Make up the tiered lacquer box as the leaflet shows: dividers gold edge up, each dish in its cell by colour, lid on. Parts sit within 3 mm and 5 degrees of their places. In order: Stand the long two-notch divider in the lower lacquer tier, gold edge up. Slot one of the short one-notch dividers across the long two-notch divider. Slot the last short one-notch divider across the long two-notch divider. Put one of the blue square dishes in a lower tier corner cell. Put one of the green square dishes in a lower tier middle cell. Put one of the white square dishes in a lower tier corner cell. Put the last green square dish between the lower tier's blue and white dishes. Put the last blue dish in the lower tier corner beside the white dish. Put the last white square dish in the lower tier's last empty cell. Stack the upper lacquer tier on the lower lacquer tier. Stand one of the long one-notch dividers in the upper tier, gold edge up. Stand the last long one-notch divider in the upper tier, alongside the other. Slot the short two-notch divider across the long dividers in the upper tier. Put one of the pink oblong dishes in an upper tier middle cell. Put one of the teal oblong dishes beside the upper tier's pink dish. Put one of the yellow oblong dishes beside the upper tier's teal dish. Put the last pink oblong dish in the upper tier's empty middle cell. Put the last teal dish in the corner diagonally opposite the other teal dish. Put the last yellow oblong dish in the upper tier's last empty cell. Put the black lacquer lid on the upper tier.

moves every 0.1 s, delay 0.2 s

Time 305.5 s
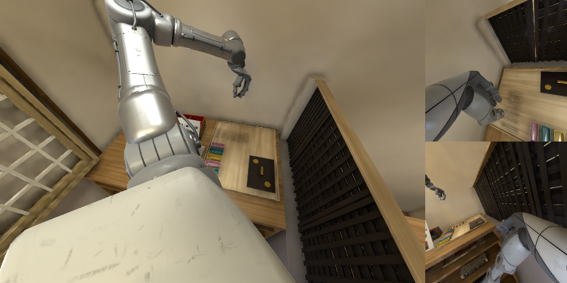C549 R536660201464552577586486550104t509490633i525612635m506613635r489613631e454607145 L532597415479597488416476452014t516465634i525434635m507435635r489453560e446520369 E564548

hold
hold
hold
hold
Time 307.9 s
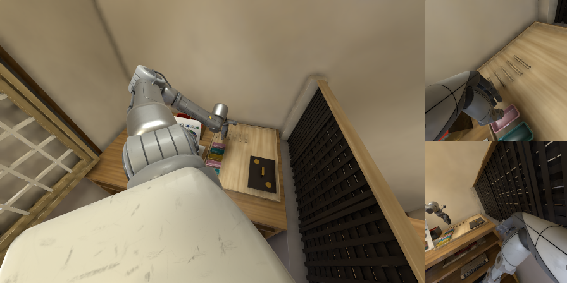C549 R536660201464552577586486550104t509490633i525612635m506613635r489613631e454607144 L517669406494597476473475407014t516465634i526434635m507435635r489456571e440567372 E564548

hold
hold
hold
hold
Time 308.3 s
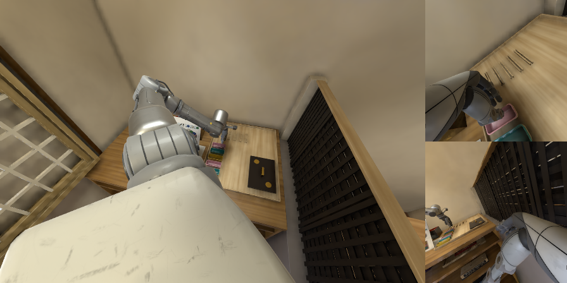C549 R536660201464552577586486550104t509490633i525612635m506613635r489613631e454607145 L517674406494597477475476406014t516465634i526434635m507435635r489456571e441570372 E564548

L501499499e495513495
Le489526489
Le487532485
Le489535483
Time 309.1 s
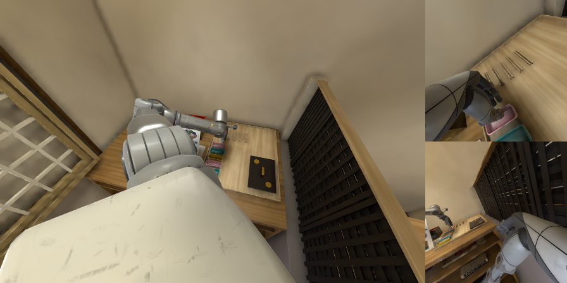C549 R536660201464552577586486550104t509490633i525612635m506613635r489613631e454607145 L517673406494597476475476406014t516465634i526434635m507435635r489456571e435591361 E564548

Le502521488
hold
hold
hold
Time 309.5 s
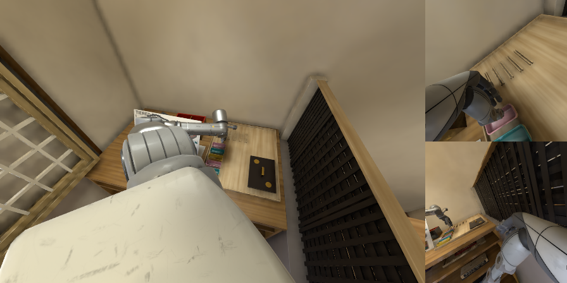C549 R536660201464552577586486550104t509490633i525612635m506613635r489613631e454607145 L517674406494597477475476406014t516465634i526434635m507435635r489456571e435601355 E564548

L501509499
L502520499500499501500
L502522499
L502517499
L500509499
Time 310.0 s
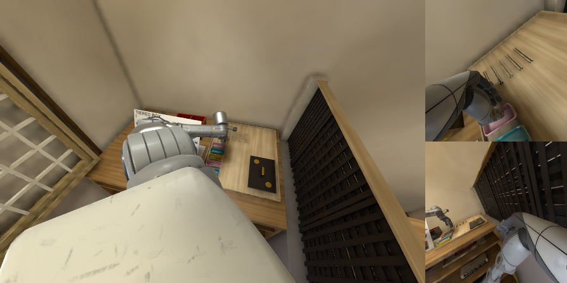C549 R536660201464552577586486550104t509490633i525612635m506613635r489613631e454607145 L517679406493597476476475406014t516465634i526434635m507435635r489456571e437605354 E564548

hold
hold
hold
hold
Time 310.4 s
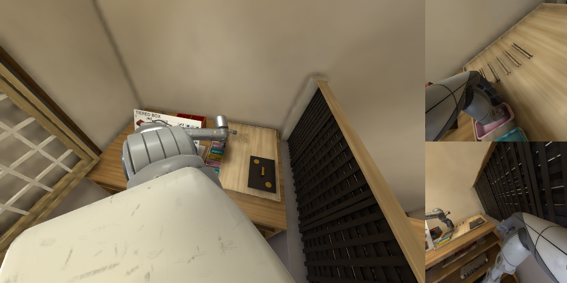C549 R536660201464552577586486550104t509490633i525612635m506613635r489613631e454607145 L517683406493597476476475406014t516465634i526434635m507435635r489456571e438606353 E564548

hold
L501499499
hold
L501499499
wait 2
Lt501493500i500503500m500505500
Li500504500m500506498
Lt501492499i500504499m500506497
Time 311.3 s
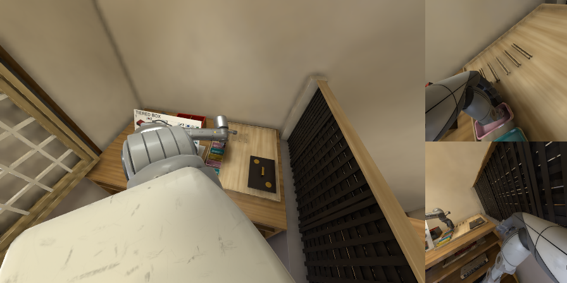C549 R536660201464552577586486550104t509490633i525612635m506613635r489613631e454607145 L518683406493597476476476406014t516464634i526434635m507435635r489456571e438606353 E564548

Li499506499m500507497
Lt501496499i499506498
Lt501495499m499505498
Lt501493498i498507497m499506497
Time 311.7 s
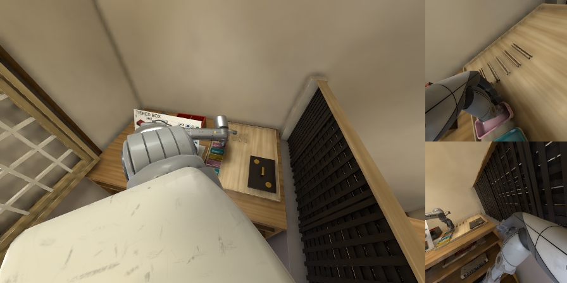C549 R536660201464552577586486550104t509490633i525612635m506613635r489613631e454607145 L518683406494597476476476406001t517458634i525440635m507442633r489456571e438606353 E564548

Lt502490497m499507496
Lt502489497
Lt503486496i499506498m500507496
Li500506498
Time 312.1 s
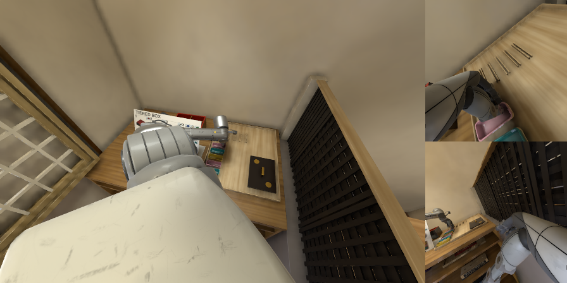C549 R536660201464552577586486550104t509490633i525612635m506613635r489613631e454607145 L518683406494597476476476406000t517458634i524442634m506444633r489456571e438606353 E564548

hold
L500498499
L500493499
L500486499
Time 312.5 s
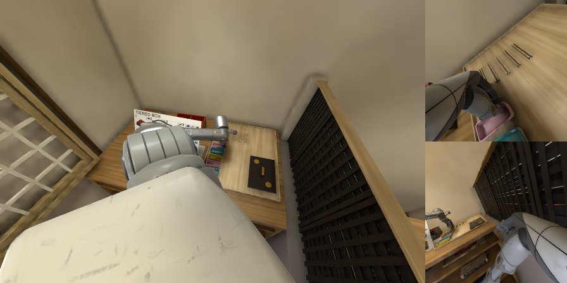C549 R536660201464552577586486550104t509490633i525612635m506613635r489613631e454607145 L518683406494597476476476406000t517457635i525442634m506444633r489456571e438606353 E564548

L500479499
L501477499
L501485499
hold
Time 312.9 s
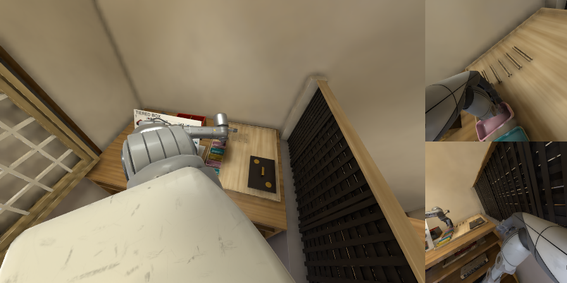C549 R536660201464552577586486550104t509490633i525612635m506613635r489613631e454607145 L517677406494597477476476406000t517457635i525442634m506444633r489456571e436603355 E564548

hold
hold
L499486500500500498500
L498472501500500497500
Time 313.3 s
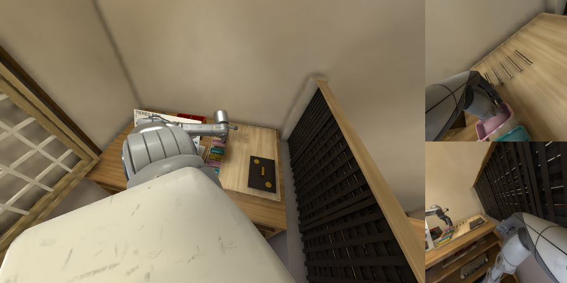C549 R536660201464552577586486550104t509490633i525612635m506613635r489613631e454607145 L518674406494597477476476406000t517457635i525442634m506444633r489456571e436602355 E564548

L493463505499501496500
L488458510498501494500
L480459517498501493500
L472464524498501492500
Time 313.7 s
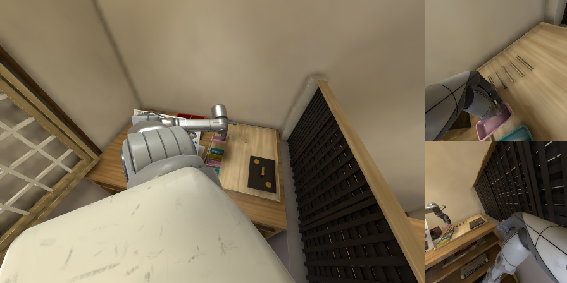C549 R536660201464552577586486550104t509490633i525612635m506613635r489613631e454607145 L516664407498597476474476406000t517457635i525442634m506444633r489456571e431597356 E564548

L466474531498501491500
L463483535498501491500
L461491536498501492500
L460496536498500493500
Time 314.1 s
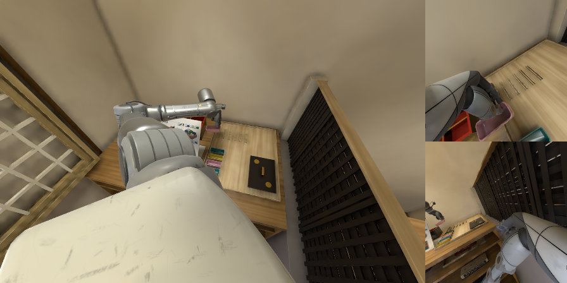C549 R536660201464552577586486550104t509490633i525612635m506613635r489613631e454607145 L504649420511596473469477408000t517457635i525442634m506444633r489456571e420583355 E564548

L462499535498500493500
L464500534499500493500
L468501530499500494500
L473502524499501496500
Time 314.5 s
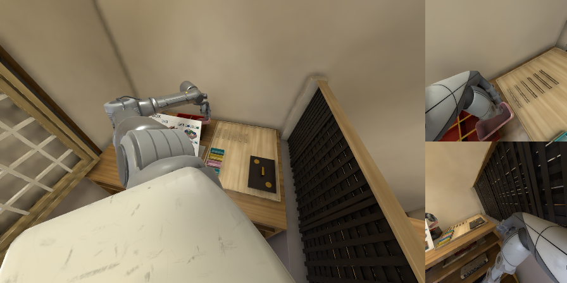C549 R536660201464552577586486550104t509490633i525612635m506613635r489613631e454607144 L487648436522592469466477409000t517457635i525442634m506444633r489456571e419581355 E564548

L481506517500501498500
L488509511500500499500
L495507504
hold
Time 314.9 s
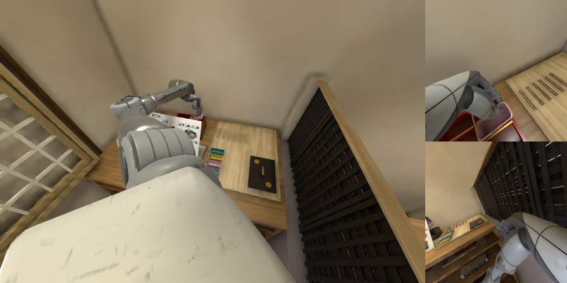C549 R536660200464552577586486550104t509490633i525612635m506613635r489613631e454607144 L477650445528590467463478410000t517457635i525442634m506444633r489456571e424584358 E564548

hold
L500498499
L500499499500500500500
L499500500500500498500
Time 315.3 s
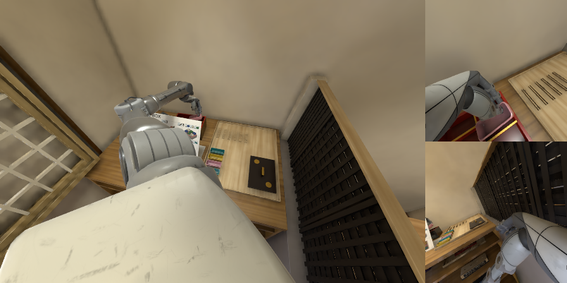C549 R536660200464552577586486550104t509490633i525612635m506613635r489613631e454607144 L476651446528590467463478410000t517457635i525442634m506444633r489456571e425584358 E564548

L498503500499501497500
L498509499499501498500
L500514499
L501519499
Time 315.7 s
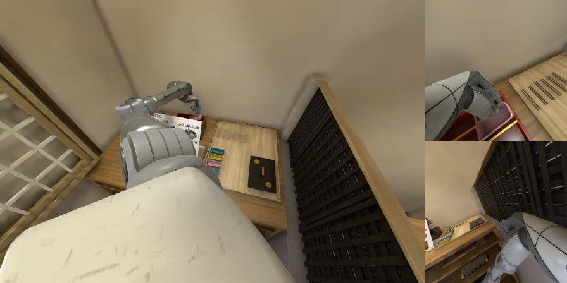C549 R536660201464552577586486550104t509490633i525612635m506613635r489613631e454607144 L475653447530589466462479410000t517457635i525442634m506444633r489456571e426586358 E564548

L501521499
L501518499
L501513499
L501506499
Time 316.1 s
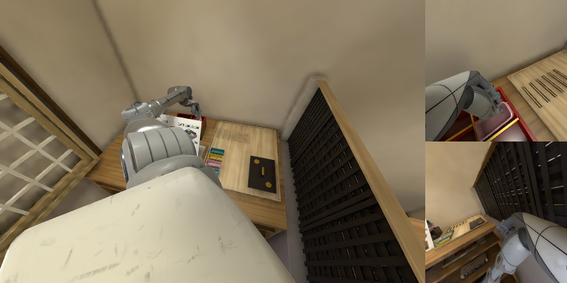C549 R536660201464552577586486550104t509490633i525612635m506613635r489613631e454607144 L475661447531589466462478410000t517457635i525442634m506444633r489456571e430591358 E564548

L501501498
Lt501498499i498506498m500505497
Lt501496497i498507497
Lt500503499i499496501m500496501
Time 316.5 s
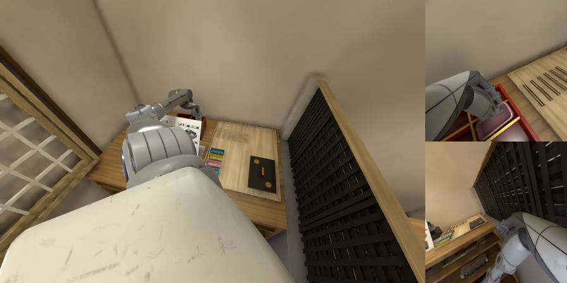C549 R536660201464552577586486550104t509490633i525612635m506613635r489613631e454607144 L475664447530589466462479410000t517457635i525442634m506444632r489456571e431592359 E564548

Lt500503498i499496500m499496500
Lt499506499
Lt499507500i501497500m499495501
Lt499503502i502497500m500494503
